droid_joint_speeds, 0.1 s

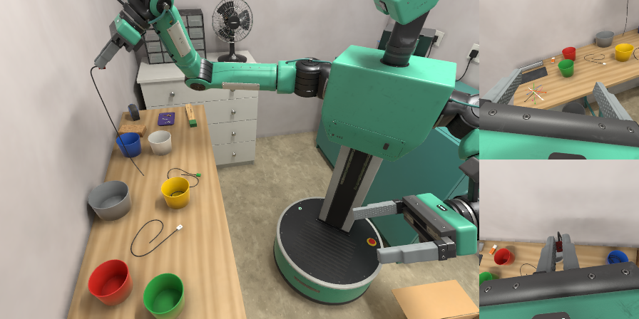R joints 84 63 -34 92 -135 105 33, 617 -606 454, 64 -42 -65, -54 -84 1, 11. L joints 52 29 -23 112 -109 65 -27, 642 90 322, 53 -80 -27, -83 -42 -38, 110. Torso joints 587. Camera 974 47 693, -64 -42 -65, -55 83 0

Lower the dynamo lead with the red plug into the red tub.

[0.36, -0.11, -0.17, -0.22, -0.02, 0.09, -0.12, 1.00, 0.02, -0.01, 0.00, -0.01, 0.00, 0.01, 0.01, 0.00, -0.009]
